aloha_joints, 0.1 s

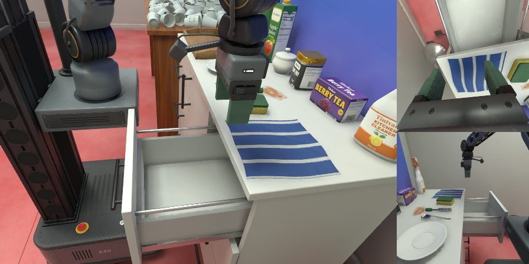R joints 52 26 82 0 71 -51, 368 -396 937, 1 0 -100, 3 100 0, 75. Torso joints 369. Camera 219 -758 1158, 19 78 -60, 98 -19 7
[0.912, 0.458, 1.439, 0.007, 1.244, -0.888, 0.80, 0.369]

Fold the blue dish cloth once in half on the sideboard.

[0.918, 0.597, 1.316, 0.007, 1.227, -0.867, 0.72, 0.369]
